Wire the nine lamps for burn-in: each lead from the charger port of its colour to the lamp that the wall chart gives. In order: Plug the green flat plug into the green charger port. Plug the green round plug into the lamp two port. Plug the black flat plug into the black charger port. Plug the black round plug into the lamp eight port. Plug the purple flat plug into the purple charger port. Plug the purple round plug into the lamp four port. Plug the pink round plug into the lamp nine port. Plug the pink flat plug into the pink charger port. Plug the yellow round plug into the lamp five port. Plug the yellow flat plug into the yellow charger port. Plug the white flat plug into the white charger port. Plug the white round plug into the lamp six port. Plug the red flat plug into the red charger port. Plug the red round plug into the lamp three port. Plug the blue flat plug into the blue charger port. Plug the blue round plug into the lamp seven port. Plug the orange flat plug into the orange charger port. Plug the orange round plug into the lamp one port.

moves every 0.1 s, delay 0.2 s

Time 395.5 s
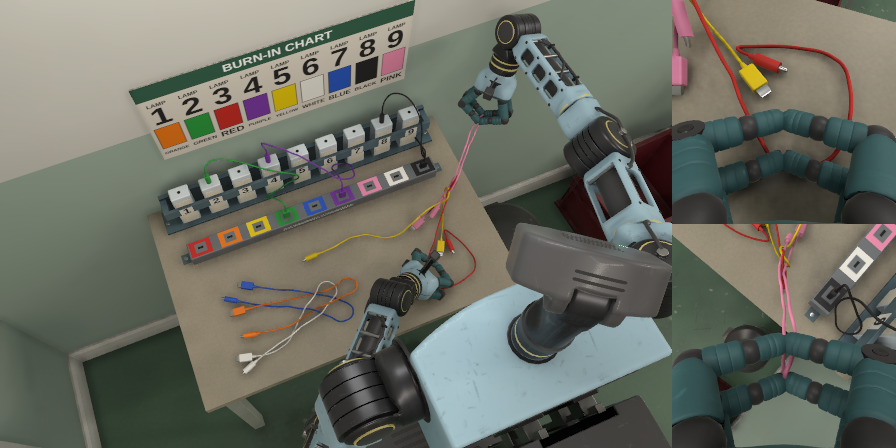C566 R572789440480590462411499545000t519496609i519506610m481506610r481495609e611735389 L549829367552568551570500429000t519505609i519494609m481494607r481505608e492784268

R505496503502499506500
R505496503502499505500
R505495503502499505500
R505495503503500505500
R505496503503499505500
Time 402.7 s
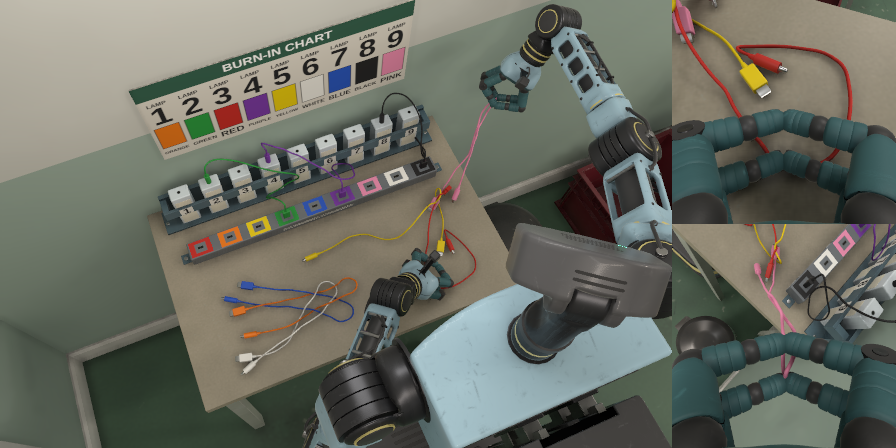C566 R579784448457586471413470539000t519496609i519506610m481506610r481495609e621735389 L549829367552568551570500429000t519505609i519494609m481494607r481505608e492784268

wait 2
R500498498
R501496498
R501494498500500501500
R501492498
R501492499
R501492499500500501500
R501492499
R501492498
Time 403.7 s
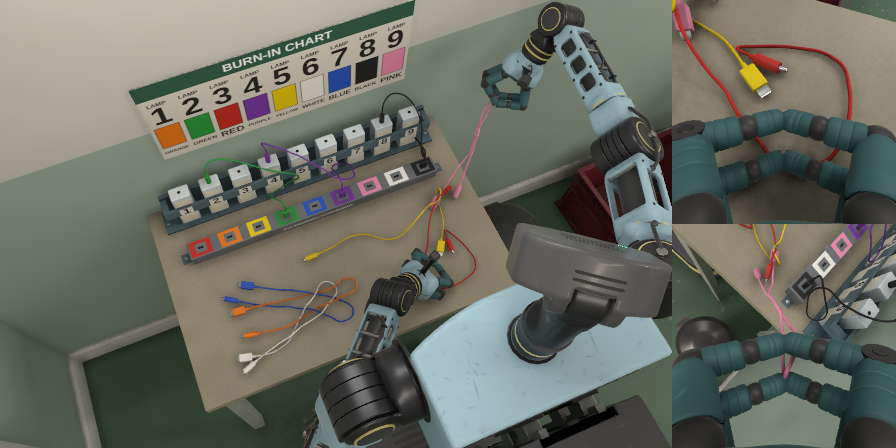C566 R579782448456585471413469539000t519496609i519506610m481506610r481495609e622734389 L549829367552568551570500429000t519505609i519494609m481494607r481505608e492784268

R502491498
R502491499501501501500
R502491499
R501492499
R501492499500500501500
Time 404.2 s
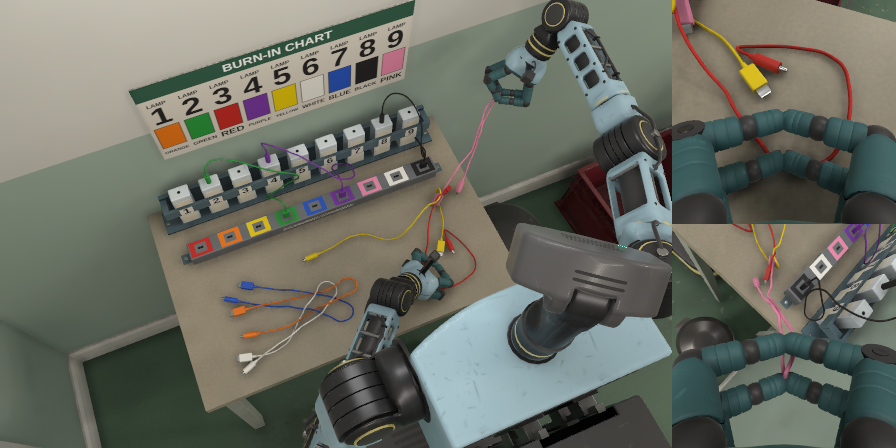C566 R580779448456585471414468539000t519496609i519506610m481506610r481495609e623733389 L549829367552568551570500429000t519505609i519494609m481494607r481505608e492784268

R501492499
R501492499500500501500
R501492498
R501491498
R501491499
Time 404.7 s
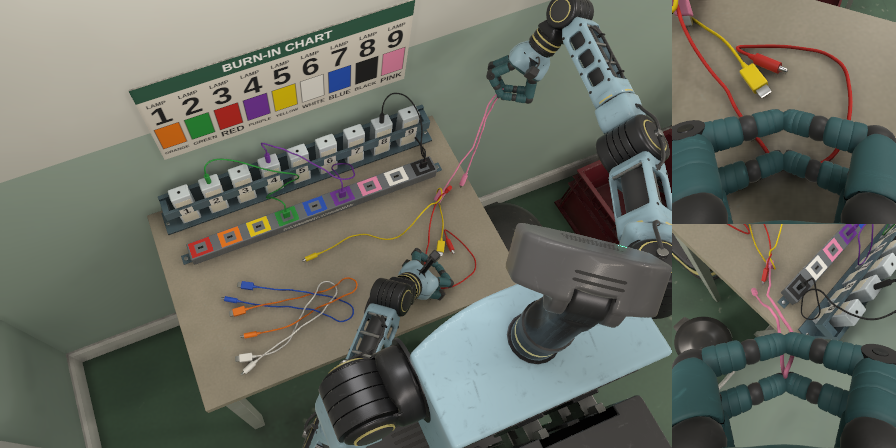C566 R581776448454584472414467540000t519496609i519506610m481506610r481495609e624733389 L549829367552568551570500429000t519505609i519494609m481494607r481505608e492784268

R502491499500500501500
R502492499
R502492499501501501500
R501492499
R501492499
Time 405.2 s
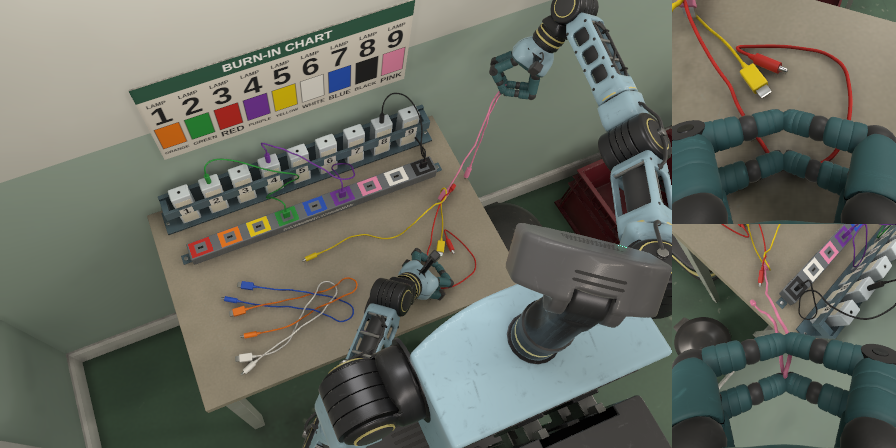C566 R581773449453584472415466540000t519496609i519506610m481506610r481495609e624731389 L549829367552568551570500429000t519505609i519494609m481494607r481505608e492784268

R501492499500500501500
R501491499
R501491498500500501500
R501491498
R502492499
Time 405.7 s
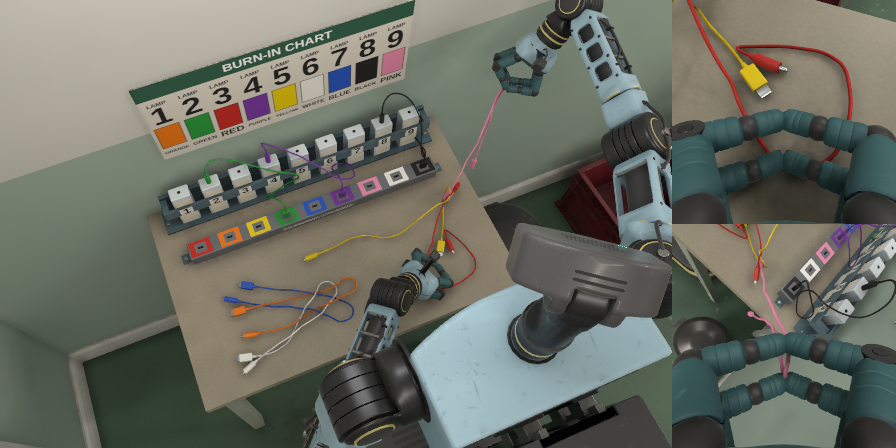C566 R582770449452584473416465540000t519496609i519506610m481506610r481495609e625731389 L549829367552568551570500429000t519505609i519494609m481494607r481505608e492784268

R501492499500501501500
R501492499
R501492499
R502492499
R501492499500500501500
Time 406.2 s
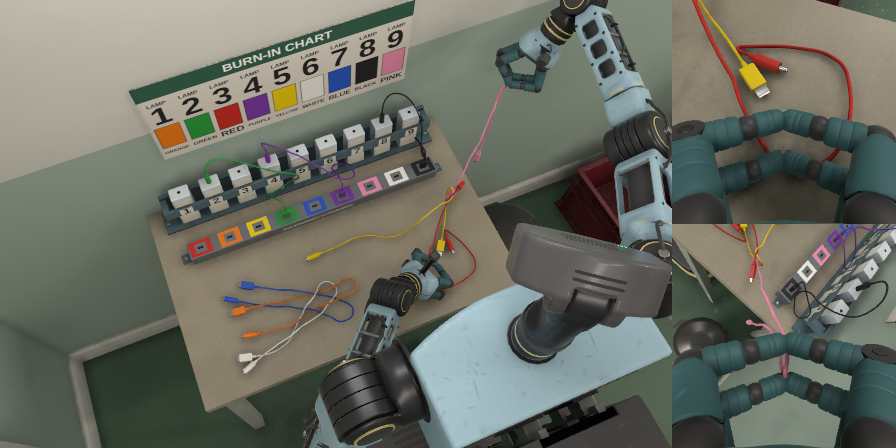C566 R583767449451583473416464541000t519496609i519506610m481506610r481495609e626730389 L549829367552568551570500429000t519505609i519494609m481494607r481505608e492784268

R501493498
R500494498
hold
hold
hold
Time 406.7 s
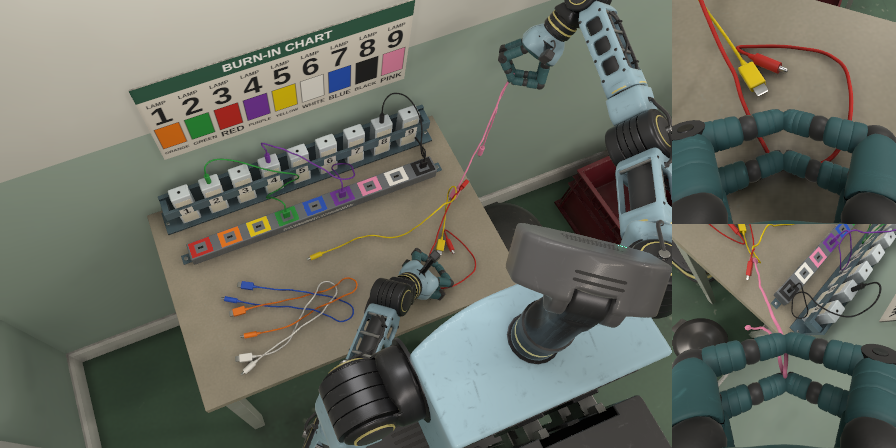C566 R584764449450583473417463541000t519496609i519506610m481506610r481495609e626729389 L549829367552568551570500429000t519505609i519494609m481494607r481505608e492784268

R500499498
hold
hold
hold
hold
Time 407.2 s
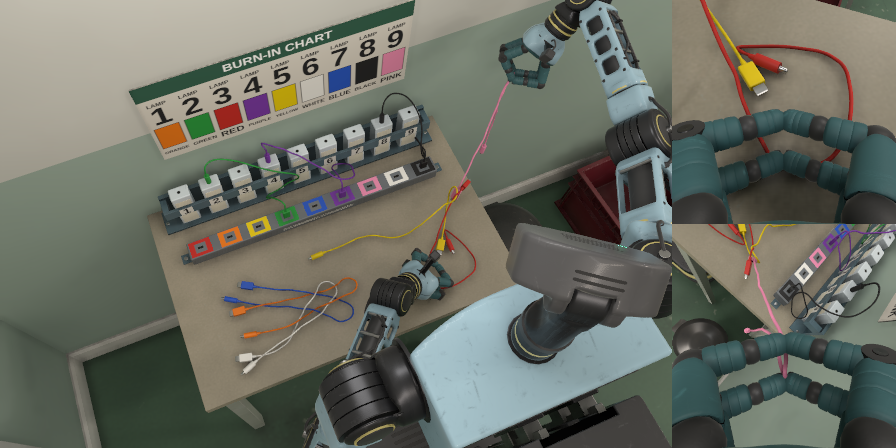C566 R584764449450583473417463541000t519496609i519506610m481506610r481495609e626729389 L549829367552568551570500429000t519505609i519494609m481494607r481505608e492784268

hold
hold
hold
hold
hold
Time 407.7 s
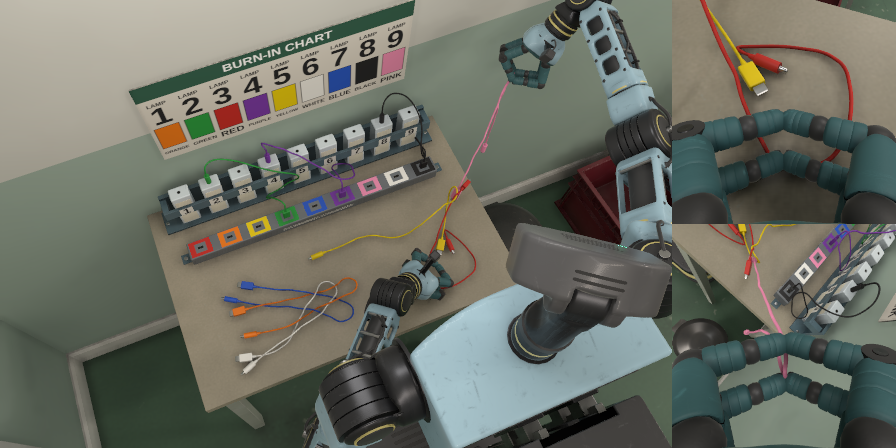C566 R584764449450582473417463541000t519496609i519506610m481506610r481495609e626729389 L549829367552568551570500429000t519505609i519494609m481494607r481505608e492784268

hold
hold
hold
hold
hold
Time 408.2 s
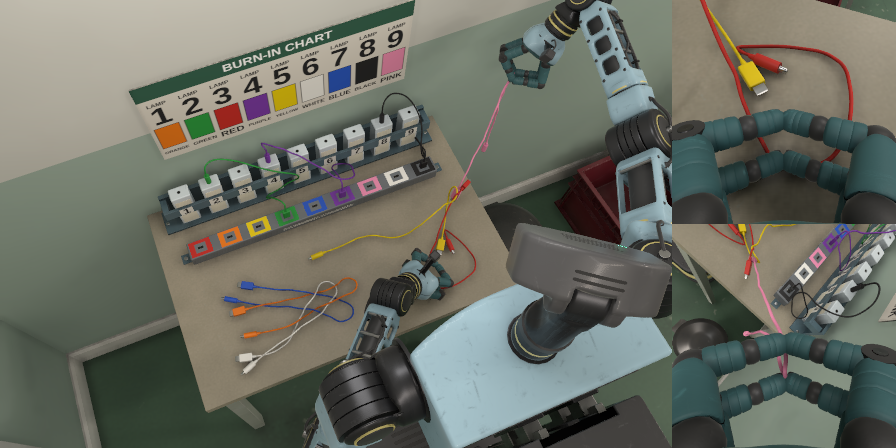C566 R584764449450582473417463541000t519496609i519506610m481506610r481495609e626729389 L549829367552568551570500429000t519505609i519494609m481494607r481505608e492784268

hold
hold
hold
hold
hold
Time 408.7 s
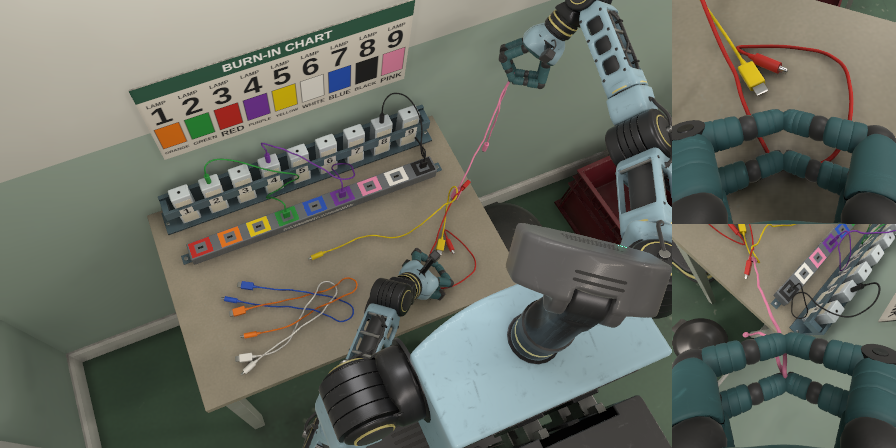C566 R584764449450582473417463541000t519496609i519506610m481506610r481495609e626729389 L549829367552568551570500429000t519505609i519494609m481494607r481505608e492784268

hold
hold
hold
hold
hold
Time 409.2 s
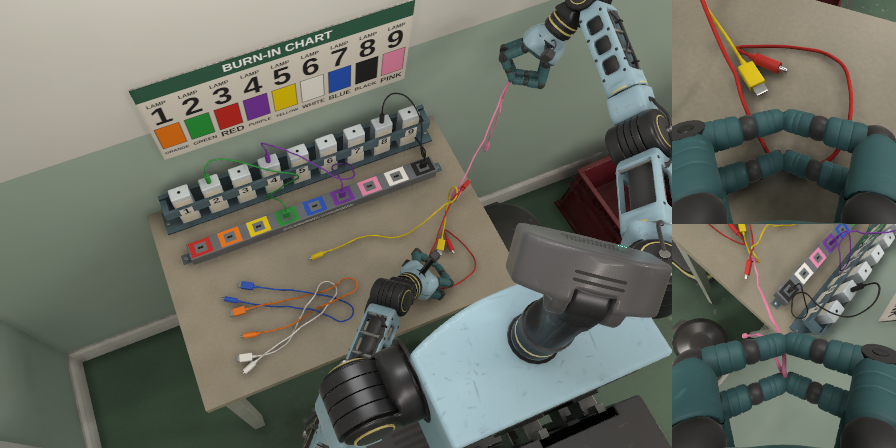C566 R584764449450582473417463541000t519496609i519506610m481506610r481495609e626729389 L549829367552568551570500429000t519505609i519494609m481494607r481505608e492784268

hold
hold
hold
hold
hold
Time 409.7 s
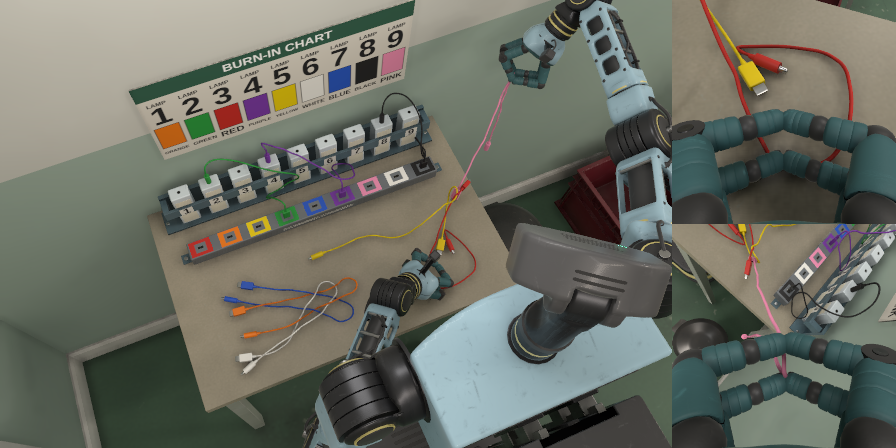C566 R584764449450582473417463541000t519496609i519506610m481506610r481495609e626729389 L549829367552568551570500429000t519505609i519494609m481494607r481505608e492784268

hold
hold
hold
hold
R499498498
R498496497
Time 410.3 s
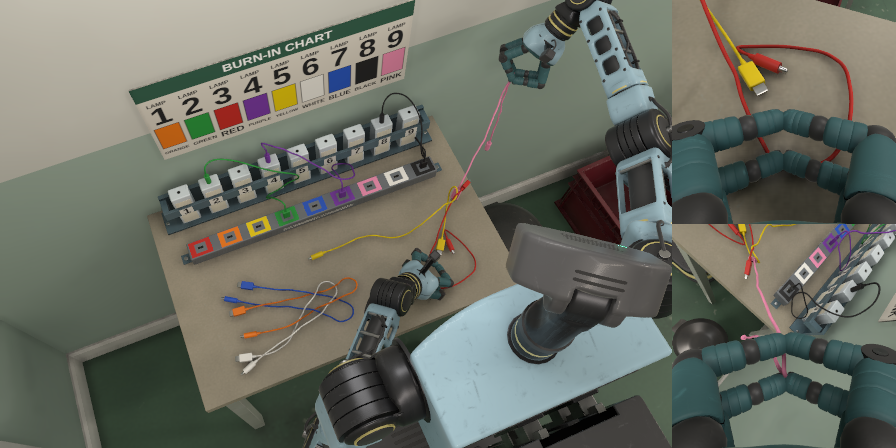C566 R584764449450582473417463541000t519496609i519506610m481506610r481495609e626729389 L549829367552568551570500429000t519505609i519494609m481494607r481505608e492784268

R498494497
R498493497500499500500
R498492497499499500500
R497492496
R497492496
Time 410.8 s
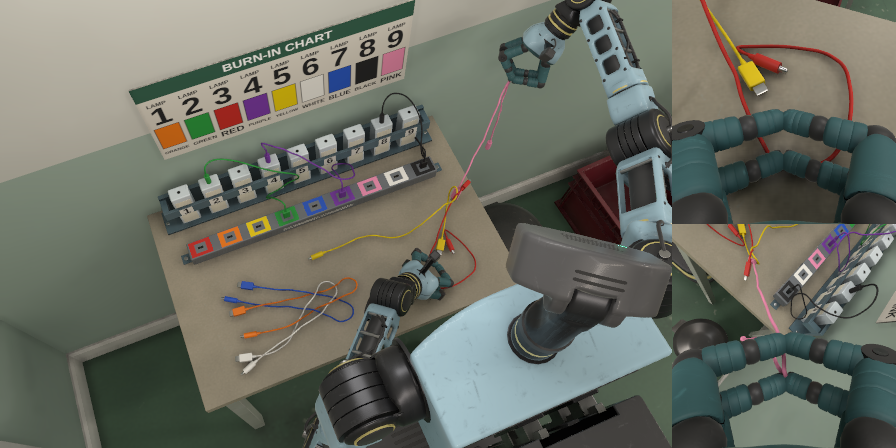C566 R583763449450583473417463541000t519496609i519506610m481506610r481495609e626728389 L549829367552568551570500429000t519505609i519494609m481494607r481505608e492784268

R497492496499499500500
R497492496
R497492496499499501500
R497492496
R498492496499500501500
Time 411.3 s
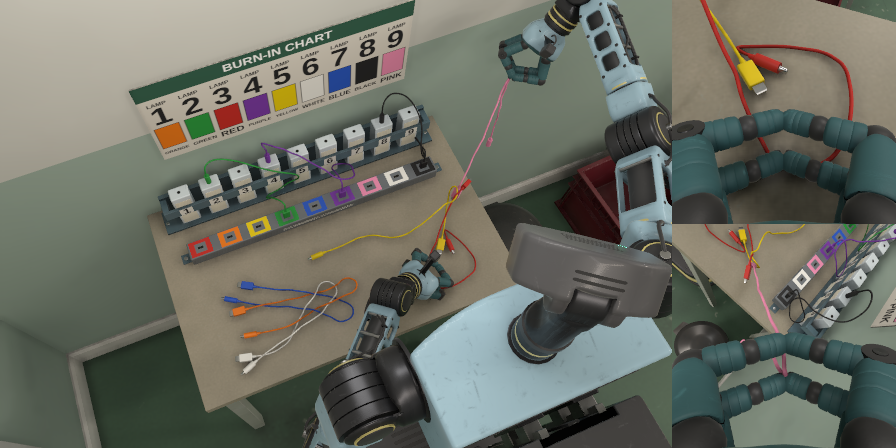C566 R582760448451582471416464540000t519496609i519506610m481506610r481495609e625727390 L549829367552568551570501429000t519505609i519494609m481494607r481505608e492784268

R498492496499500500500
R498492496498499500500
R497492496
R497492496
R497492496
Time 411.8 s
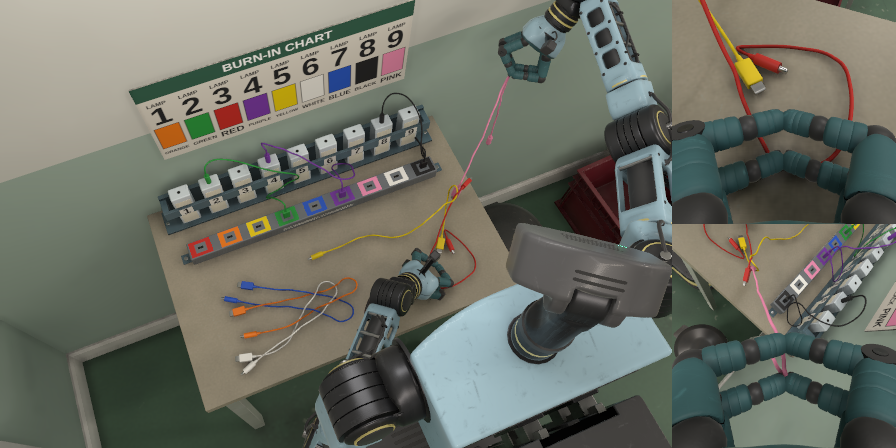C566 R581757447450581470416463540000t519496609i519506610m481506610r481495609e624726390 L549829367552568551570501429000t519505609i519494609m481494607r481505608e492784268

R497491496499499500500
R497492496
R497492496
R497493496499500500500
R498492496
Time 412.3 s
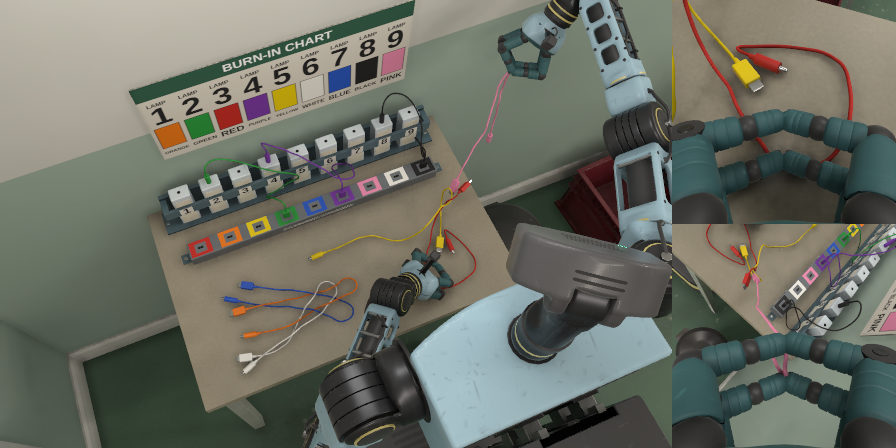C566 R580754447450581468416464540000t519496609i519506610m481506610r481495609e623724390 L549829367552568551570501429000t519505609i519494609m481494608r481505608e492784268

R497492496499499501500
R497492496499499501500
R497492496499499500500
R497492496499499500500
R498492496499499500500
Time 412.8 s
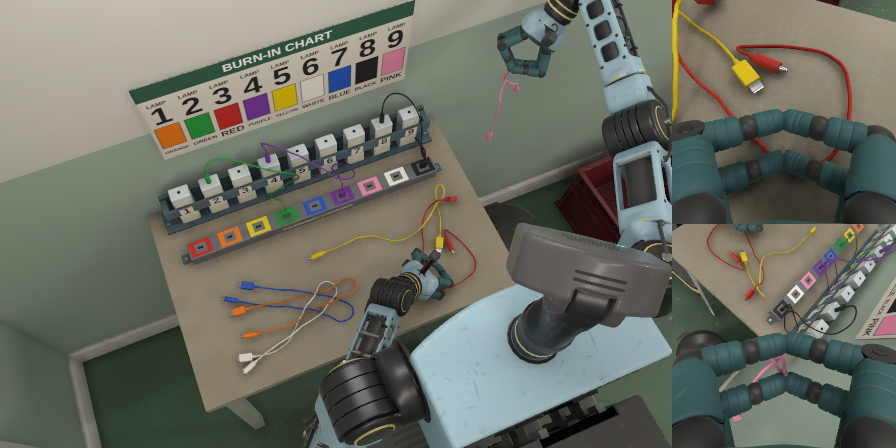C566 R580751446450580466416464540000t519496609i519506610m481506610r481495609e622723391 L549829367552568551570500429000t519505609i519494609m481494608r481505608e492784268

R497492496
R497492496499499500500
R497492496
R497492496499499500500
R497492496e498492501
